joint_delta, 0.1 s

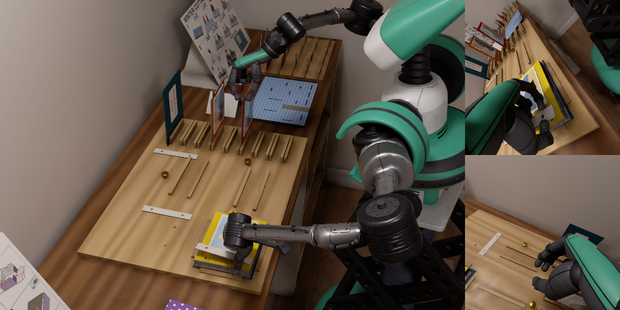R joints 105 33 -80 111 73 -69 74, 477 56 1079, -8 33 -94, 97 25 0, 15, tips 15 32 124, 24 61 125, 7 62 126, -10 40 66, -21 39 60. L joints 74 119 -92 122 130 -51 -97, 281 407 864, 15 5 -99, -28 96 0, 8, tips 18 -30 107, 22 -62 108, 6 -45 63, -10 -43 56, -22 -41 51. Torso joints 238. Base. Camera -207 1284 1923, 41 -69 -60, -86 -51 0

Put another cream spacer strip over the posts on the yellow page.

R500500500500500500500501t500500500i500500500m500500500r500500500l500500500 L498493489495499509493492t501484491i499515491m500501501r500500500l501501501 B500500500
